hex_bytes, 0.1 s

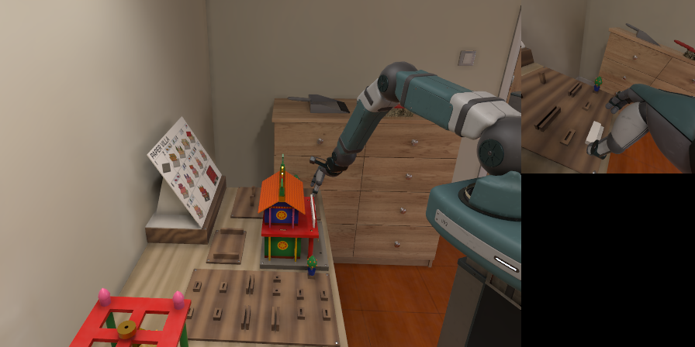R 196 653 1277, -37 93 4, 16 1 99, 73, tips 15 3 124, 21 90 126, 4 91 126. Base. Camera 745, 0 42 91, 100 1 0

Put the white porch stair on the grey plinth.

7E381685B8008008003E8800800800800800800800800800800800800
